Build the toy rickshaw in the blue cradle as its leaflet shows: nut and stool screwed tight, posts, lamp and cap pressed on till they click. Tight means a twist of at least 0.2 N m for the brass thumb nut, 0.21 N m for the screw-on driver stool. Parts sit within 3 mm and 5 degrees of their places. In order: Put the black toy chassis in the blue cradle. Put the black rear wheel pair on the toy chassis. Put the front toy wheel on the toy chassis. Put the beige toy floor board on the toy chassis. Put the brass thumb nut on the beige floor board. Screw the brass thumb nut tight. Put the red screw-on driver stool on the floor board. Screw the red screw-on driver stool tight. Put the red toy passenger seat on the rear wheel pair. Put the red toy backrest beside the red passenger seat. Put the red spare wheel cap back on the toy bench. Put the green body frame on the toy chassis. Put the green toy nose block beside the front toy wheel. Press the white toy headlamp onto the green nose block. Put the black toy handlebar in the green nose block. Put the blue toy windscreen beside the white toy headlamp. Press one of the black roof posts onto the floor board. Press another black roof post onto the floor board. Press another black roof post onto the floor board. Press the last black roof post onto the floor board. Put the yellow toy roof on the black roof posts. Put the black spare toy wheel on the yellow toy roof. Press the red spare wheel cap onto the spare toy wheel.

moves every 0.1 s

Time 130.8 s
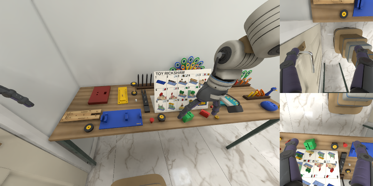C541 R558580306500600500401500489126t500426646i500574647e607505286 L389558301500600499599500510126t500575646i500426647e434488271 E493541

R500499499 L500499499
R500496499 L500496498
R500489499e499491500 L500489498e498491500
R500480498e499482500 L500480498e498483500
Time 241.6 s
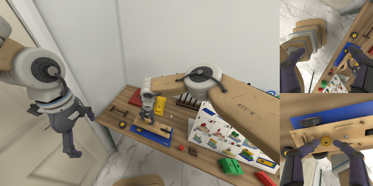C541 R511642337501600500585500448031t500476646i500524647e548542307 L454578287500600500498500600100t500559646i500442646e403494271 E493541

R501499498500441500500e499500499
R501499499500442500500e498502500
R501499499500440500500e499502499
R501500499501441501500e501502501
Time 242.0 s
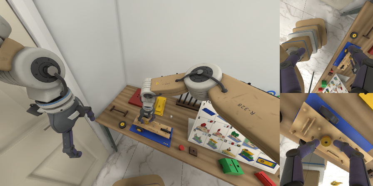C541 R511642337500600500596500529031t500476646i500524647e548542307 L454578287500600500498500600100t500559646i500442646e403494271 E493541

R501502499500442501500
R501503499500441500500
R501503499500445500500
R500500499501465500500
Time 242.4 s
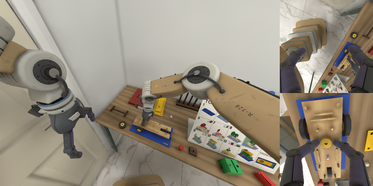C541 R511644337500600500547500588031t500476646i500524647e547541307 L454579287500600500498500600100t500559646i500442646e403495272 E493541

R501499498500485500500
hold
hold
Rt500505500i500494500
hold
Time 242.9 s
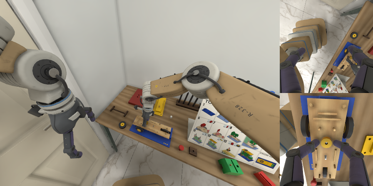C541 R511644337500600500542500591030t500477646i500523647e546540307 L454578287500600500498500600100t500559646i500442646e403495272 E493541

Rt500505500i500494500
Rt500505500i500494500
R501499499500504500500t500506498i500490497
R501499499500524500500t500519492i500472487
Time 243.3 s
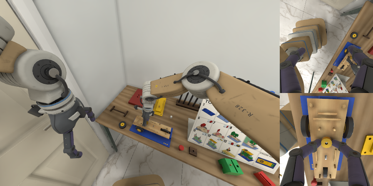C541 R511644337500600500544500590021t500481646i500518647e546540307 L454578287500600500498500600100t500559646i500442646e403495272 E493541

R500500499500546500500t500530483i500458472
R501500499501558500500t500533481i500454468
R501499499501560500500t500533481i500454468
R501499499500560500500
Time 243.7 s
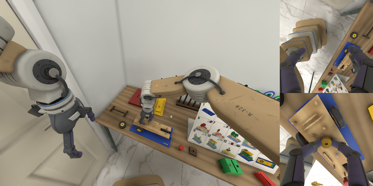C541 R511644337500600501592500538017t500483645i500517646e548545307 L454578287500600500498500600100t500559646i500442646e403495272 E493541

R501499499500561500500
R501499499500561500500
R501499499500560500500
R501499499500561500500
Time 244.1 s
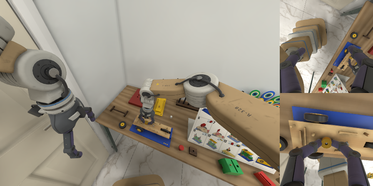C541 R511645337500600500589500455017t500483645i500517646e549550307 L454578287500600500498500600100t500559646i500442646e403495272 E493541

R502499499500561500500
R502499499500560500500e498506500
R502499499500561500500e498502500
R501499499500561500500e498501499
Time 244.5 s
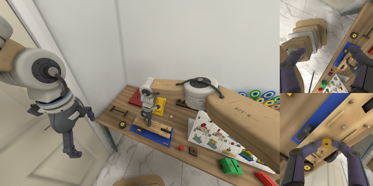C541 R511644337500600500524500403017t500483645i500517646e550552307 L454578287500600500498500600100t500559646i500442646e403494271 E493541

R502499499500561500500e498501499
R502499499500561500500e497500500
R502499498500561500500e499500500
R501499498500560500500
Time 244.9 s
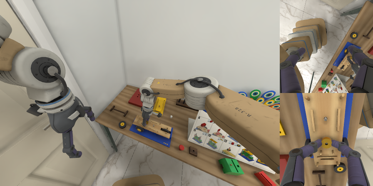C541 R511644337500600500443500418017t500483645i500517646e550552307 L454578287500600500498500600100t500559646i500442646e403494271 E493541

R501499498500560500500e498502499
R501499498500561500500e498499499
R501499498500560500500e499499499
R501499498500562500500e499501499
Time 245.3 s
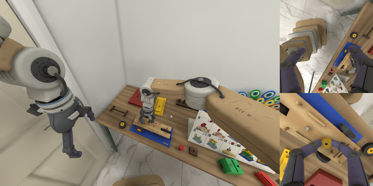C541 R511644337500600500401500490017t500483645i500517646e550552307 L454578287500600500498500600100t500559646i500442646e403494271 E493541

R501499498500561500500
R501499498500561500500e499502499
R501499498500560501500e500499501
R500499498500561501500e500500500
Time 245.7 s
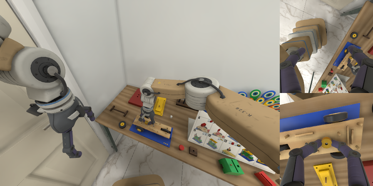C541 R511644337500600500427500568017t500483645i500517646e551552307 L454578287500600500498500600100t500559646i500442646e403494271 E493541

R500499498500557500500t500525488i500463479e498502498
R500499499500536500500t500509497i500486495
R501499499500514500500t500499500i500501500
R501498499500495500500t500497500i500503500
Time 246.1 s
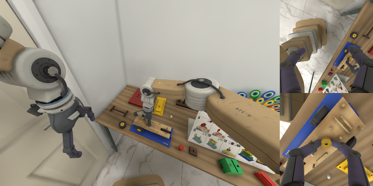C541 R511644337500600500472500596019t500482646i500517646e551553307 L454578287500600500498500600100t500559646i500442646e403494271 E493541

R501496498500483500500t500496500i500505500
R500493498500465500500
R501492499500450500500
R500493499500443500500t500499500i500502500
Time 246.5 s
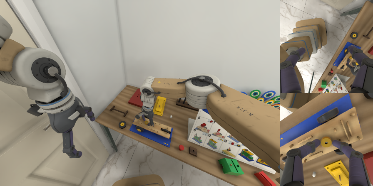C541 R511642337500600500434500575028t500478646i500522646e550550308 L454578287500600500498500600100t500559646i500442646e403494271 E493541

R501496499500440500500t500499500e495485499
R501498498500440500500t500499500
R501499498500442500500t500499500
R501498498500442500500
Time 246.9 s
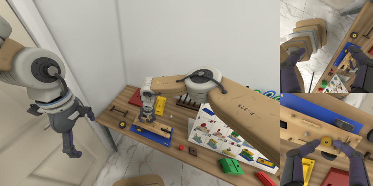C541 R511642337500600500400500501030t500477646i500523647e549544308 L454578287500600500498500600100t500559646i500442646e403494271 E493541

R501498499500442500500t500499500
R501498499500440500500e496498499
R501499499500441500500e497503500
R501499499500442500500e498503499
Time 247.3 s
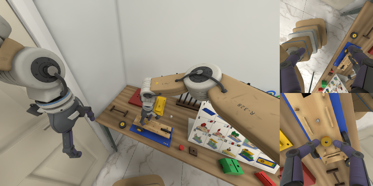C541 R511641337501600499432500426031t500476646i500523647e548542307 L454578287500600500498500600100t500559646i500442646e403494271 E493541

R501499499500441500500e498501499
R501499498500440500500e499502499
R501498498500440500500
R501497499500441500500e498500499
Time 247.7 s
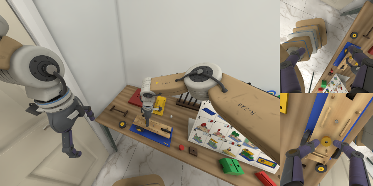C541 R511641337501600500509500400031t500476646i500523647e548541307 L454577287500600500498500600100t500559646i500442646e403494271 E493541

R501499498500441500500e499504500
R501499499500441501500e501502500
R501499499501441501500e501501501
R501499498501441500500e500501500
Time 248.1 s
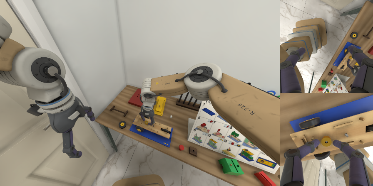C541 R511642337500600500580500440031t500476646i500523647e548542307 L454578287500600500498500600100t500559646i500442646e403494271 E493541

R501498499501440500500e500501500
R501499499500440500500e499502500
R501499499500441500500e498501500
R501501498500441500500e497502500
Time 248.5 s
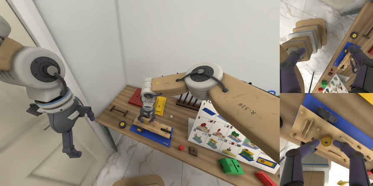C541 R511642337500600500598500519031t500476646i500523647e549542308 L454577287500600500498500600100t500559646i500442646e403494271 E493541

R500502499500440500500
R501503499500440500500
R501502499501444500500
R501501498500464500500
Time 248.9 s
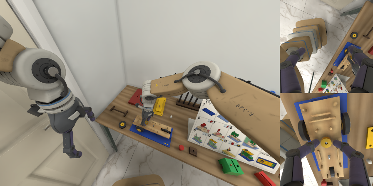C541 R511644337500600500552500586031t500476646i500523647e546540307 L454578287500600500498500600100t500559646i500442646e403494271 E493541

R501499499500486501500
hold
hold
R501499498500501500500t500504500i500495500
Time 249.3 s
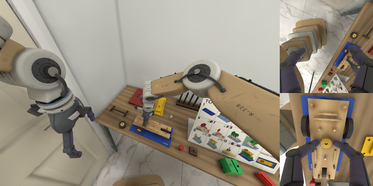C541 R511644337499600500540500591031t500476646i500523647e546539307 L454578287500600500498500600100t500559646i500442646e403494271 E493541

hold
Rt500504500i500495500
Rt500504500i500495500
Rt500504500i500499500
Rt500501500i500498499
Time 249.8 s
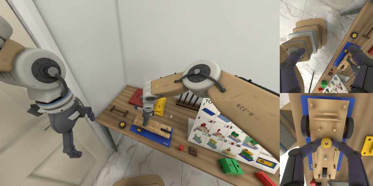C541 R511644337499600500541500591022t500481646i500519647e546539307 L454578287500600500498500600100t500559646i500442646e403494271 E493541

Rt500512495i500480491
Rt500524488i500463479
R500499499500504500500t500532481i500454468
R500499499500524500500i500455470
R501499499500545500500
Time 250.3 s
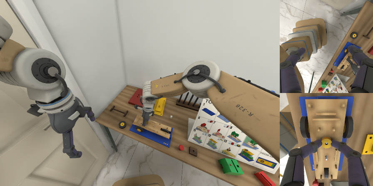C541 R511644337500600500552500586017t500483645i500517645e547540307 L454578287500600500498500600100t500559646i500442646e403494271 E493541

R501499499500558500500
R501499499500560500500t500530483
R502499499500562500500
R502499499500562500500
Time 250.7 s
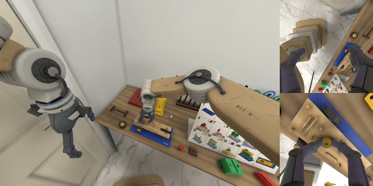C541 R511644337500600500598500518017t500483645i500517645e549545308 L454578287500600500498500600100t500559646i500442646e403494271 E493541

R502499499500561500500
R501499498500560500500
R502499498500560500500
R502499498500561500500
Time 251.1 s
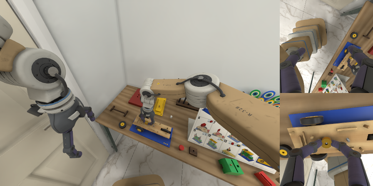C541 R511644337500600500578500438017t500483645i500517645e550550307 L454578287500600500498500600100t500559646i500442646e403494271 E493541

R501499498500561500500e497507499
R501499498500562500500e497503499
R501499498500561500500e496501499
R501499498500561500500e496501499
